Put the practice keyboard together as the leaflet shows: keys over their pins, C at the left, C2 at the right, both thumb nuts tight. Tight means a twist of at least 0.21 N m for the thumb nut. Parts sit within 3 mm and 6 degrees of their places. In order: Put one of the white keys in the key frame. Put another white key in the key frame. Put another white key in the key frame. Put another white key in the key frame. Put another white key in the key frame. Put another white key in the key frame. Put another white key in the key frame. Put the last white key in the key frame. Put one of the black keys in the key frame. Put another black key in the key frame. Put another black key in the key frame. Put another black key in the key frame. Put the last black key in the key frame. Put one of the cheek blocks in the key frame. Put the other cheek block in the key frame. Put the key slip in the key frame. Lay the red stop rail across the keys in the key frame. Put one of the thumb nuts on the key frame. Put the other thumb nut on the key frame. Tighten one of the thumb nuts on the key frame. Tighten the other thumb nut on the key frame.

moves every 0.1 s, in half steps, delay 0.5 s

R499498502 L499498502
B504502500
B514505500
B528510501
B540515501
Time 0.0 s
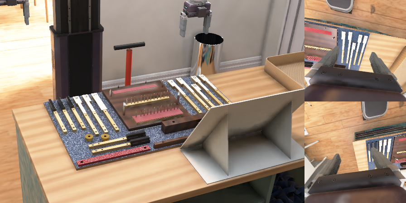C532 R390687664500600500591500541094e397576708 L556707714500600500591500541094e530593744

B547518501
L510506494 B550519501
B549519502
B544517501
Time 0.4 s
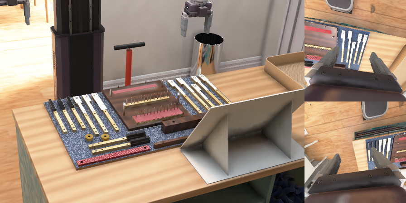C532 R393687661501600500591500541094e402576703 L559706710501600499591499541094e535593739

B534513501
B521508501
hold
hold
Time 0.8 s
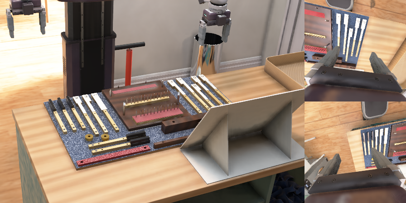C532 R412687642500600501591500541094e418576687 L578708693500600500591500542094e551593724

hold
hold
hold
hold
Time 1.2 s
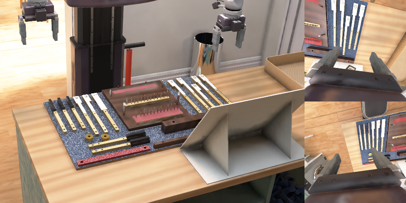C532 R419687635500600500591500541094e426576680 L586707686500600500591500542094e559592717

hold
R499498506
hold
hold
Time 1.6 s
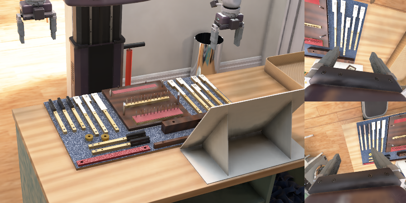C532 R418687636500600500591500541094e426576680 L584707687500600500591500542094e559593717

R499500502 L499500502
R500508500e501510498 L500510500e501512498
R502520501e501524498 L500522500e500524500
R501534503e500536500 L501532503e500536500
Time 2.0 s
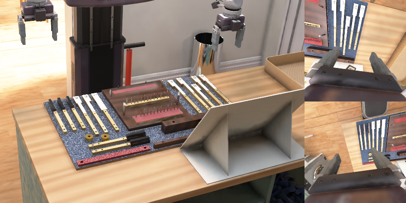C532 R419687636500600500591500541094e426576680 L585707687500600500591500542094e559593717

R499544502e499544497 L501542503e501544498
R499552502e499550493 L498552504e505552496
R499548502e500546496 L499548502e502548496
R499544502e499544497 L499544502e501546498
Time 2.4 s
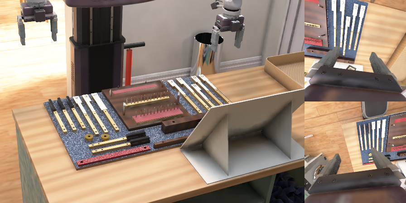C532 R419691636500600500591500541094e426579680 L585711686500600500591500542094e559596717

R499540502e500542500 L499540502e500544500
R500538504e502542501 L499540502e500542500
R500536504e502540501 L499538502e500540500
R499538502e501542498 L500540504e501542498
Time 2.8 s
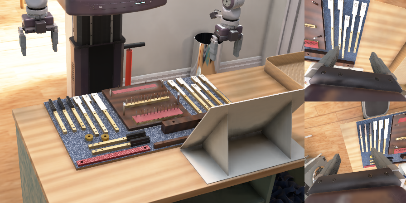C532 R419701636500600500591500541094e425589679 L585720687500600500591500542094e559606716

R499540502e501542498 L501540503e500542500
R499540502e501542498 L499540502e500542500
R499538502e500542500 L499536502e500540500
R499534502e501540503 L499532502e499538502
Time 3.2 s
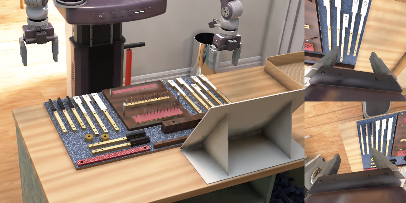C532 R419709636500600500591500541094e425598679 L585729686500600500591500542094e559615716

R501524503e502532505 L499524502e496530503
R501510503e502518505 L499512502e497516501
hold
hold
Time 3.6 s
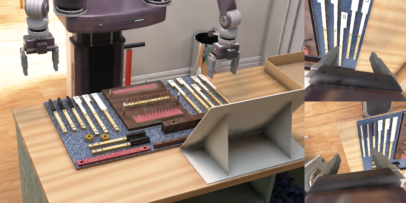C532 R419719636500600500591500541094e425607679 L585738687500600500591500542094e559624716

hold
hold
R516504500500500500495 L483498498500500500485
R537510500500500500479 L461498492500500500460
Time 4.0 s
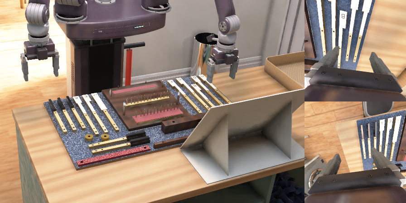C532 R419722636500600500591500541094e426611680 L585742687500600500591500542094e559627717

R561518497 L437502486500502500460
R581524494500500500477 L418508482500502500465
R593528492 L418522482
R598528492498500499480 L431538485499502502500
R601530494 L456540492
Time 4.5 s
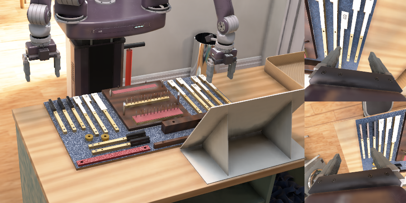C532 R423723635500600500591500541073e428612679 L581742685500600500591500542056e556627716

R601532494499500497492 L482530499
R597538494 L496520503
R590546495 L499512502
R571560496 L499506502
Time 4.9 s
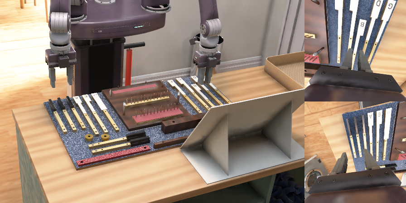C532 R442729634499600501591501541029e438615675 L564747681501600500591499541021e548628710

R549570498
R523560499
R506542501
R500524500
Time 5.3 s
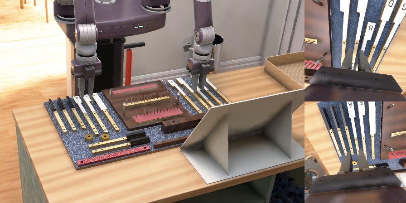C532 R462738632499600501591501541021e450623670 L562752681500600500592500540021e548632708

R499512502
hold
R499500502
hold
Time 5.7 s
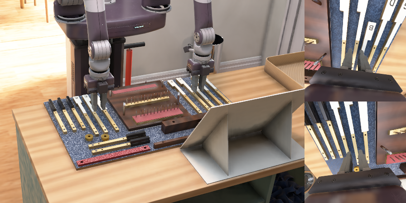C532 R469750631500600501591500541021e456633664 L562752681500600500592500540021e548632708

hold
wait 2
R498498504 L498496504
hold
hold
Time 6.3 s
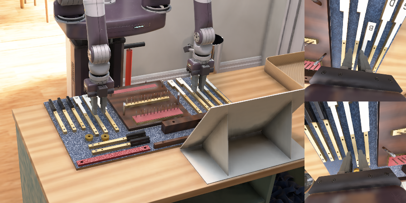C532 R469752631500600500591500541021e456634664 L562752681500600500592500540021e548632708

hold
L500512500502498501500
L500526500
L500532500
L499530502
L500522500
L499516502
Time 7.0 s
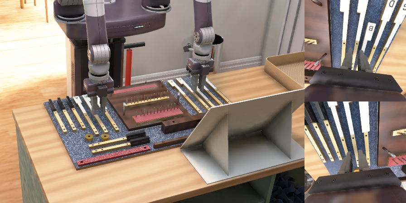C532 R469752631500600500591500541021e456634664 L562752681500600500591500540021e548633707

hold
hold
hold
L499498502500500500479
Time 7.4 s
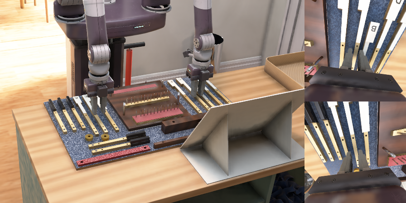C532 R469752631500600500591500541021e456634664 L562759681499600501591500541021e550638704

hold
hold
hold
hold
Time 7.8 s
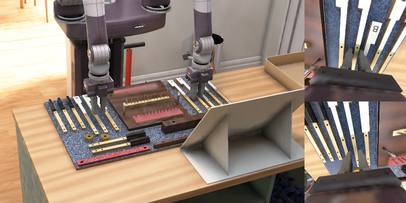C532 R469752631500600500591500541021e456634664 L562761681500600501591500541021e550639704

hold
L499480502
L500456500
L496430498
L490414497
L467420486
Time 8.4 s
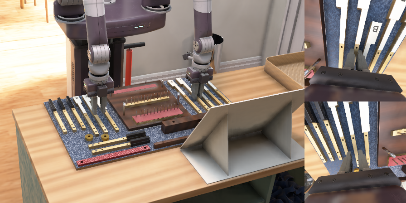C532 R469752631500600500591500541021e456634664 L562761681499600501591500541011e550639704

L440440469
L421466456
L412490452
L412506453
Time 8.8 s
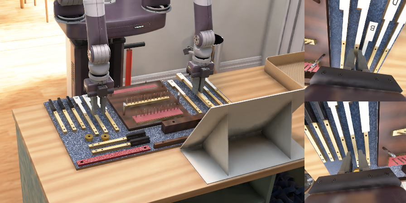C532 R469752631500600500591500541021e456634664 L562750680500600500591500541011e546628709

L419514460
L447524475
L476532489
L494522499
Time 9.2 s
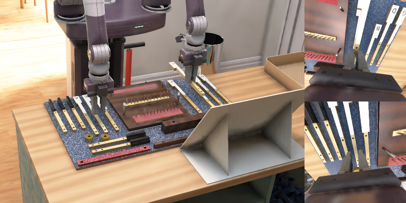C532 R469752632500600500591500541021e456634664 L549739673500600501591499541011e535624708

hold
L499498502
hold
hold
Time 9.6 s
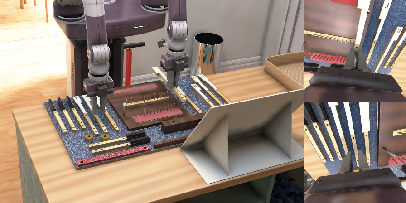C532 R469752631500600500591500541021e456634664 L535743666500600501591500541011e528629702

hold
hold
hold
hold
